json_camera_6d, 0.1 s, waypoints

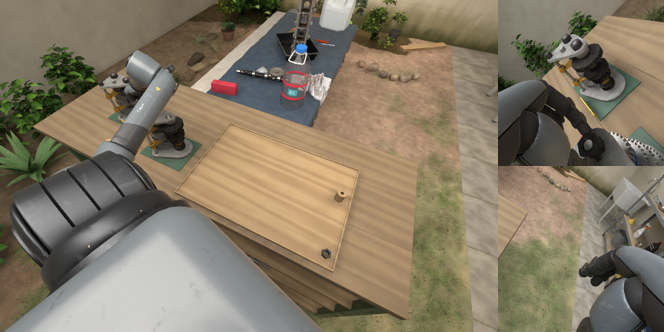R 576 241 307, 0 59 81, 68 -59 43, 96, tips 17 -13 122, 29 106 123, 6 107 125, -18 107 121. L -366 -214 790, -1 59 81, 81 48 -34, 13, tips 15 -25 123, 25 -66 125, 6 -44 74, -13 -40 67. Base. Head 43 54. Camera 721, 0 -59 -81
{"right": {"position": [0.576, 0.241, 0.307], "rotation": [-0.731, -0.551, 0.402, 0.682, -0.591, 0.430], "gripper": 0.096, "thumb": [0.017, -0.013, 0.122], "index": [0.029, 0.106, 0.123], "middle": [0.006, 0.107, 0.125], "ring": [-0.018, 0.107, 0.121]}, "left": {"position": [-0.366, -0.214, 0.790], "rotation": [0.590, -0.651, 0.478, 0.808, 0.482, -0.339], "gripper": 0.013, "thumb": [0.015, -0.025, 0.123], "index": [0.025, -0.066, 0.125], "middle": [0.006, -0.044, 0.074], "ring": [-0.013, -0.040, 0.067]}, "base": [0.000, 0.000, 0.000], "head": [0.752, 0.941]}

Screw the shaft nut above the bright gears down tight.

{"right": {"position": [0.576, 0.242, 0.306], "rotation": [-0.731, -0.551, 0.402, 0.682, -0.591, 0.431], "gripper": 0.096, "thumb": [0.017, -0.013, 0.122], "index": [0.029, 0.106, 0.124], "middle": [0.006, 0.107, 0.125], "ring": [-0.018, 0.107, 0.121]}, "left": {"position": [-0.368, -0.217, 0.793], "rotation": [0.931, -0.294, 0.217, 0.365, 0.756, -0.543], "gripper": 0.000, "thumb": [0.018, -0.034, 0.121], "index": [0.025, -0.058, 0.122], "middle": [0.006, -0.044, 0.070], "ring": [-0.013, -0.040, 0.062]}, "base": [0.000, 0.000, -0.001], "head": [0.746, 0.941]}
